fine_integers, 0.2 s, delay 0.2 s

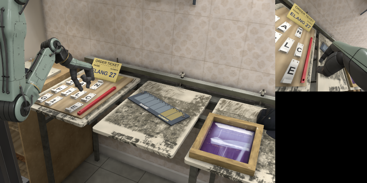R 259 247 144, 13 -11 -98, 85 53 5, 8, tips 19 37 149, 21 75 150, 8 53 90, -14 48 80. Base. Camera 294 -1087 800, 15 87 -46, 99 -16 1
25938,24715,14422,14494,25927,-521,771,1909,3674,14895,2085,7454,15012,793,5257,8971,-1374,4845,8013,0,0,0

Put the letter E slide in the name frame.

18650,24766,9910,11417,27286,-286,777,1900,3655,14880,2058,7508,15019,789,5232,8990,-1376,4844,8024,-28,0,0
